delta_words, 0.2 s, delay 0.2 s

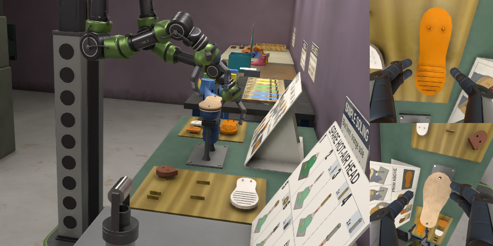R 107 287 1454, 22 97 -8, -97 21 -13, 73, tips 0 -45 145, 12 45 147, -12 45 147. L 219 497 1849, 1 100 0, 98 -1 -18, 76, tips 0 47 146, 12 -46 147, -12 -46 147. Base. Camera 1305, 1 27 96, 100 -5 0

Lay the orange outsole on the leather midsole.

R left 1 up 1 near 51 tipnear 12 ccw 10 tipright 12 close 10t500507500i500495500m500495500 L down 19 near 1 tipleft 1 close 6t500496500i500505500m500505500 B500500500
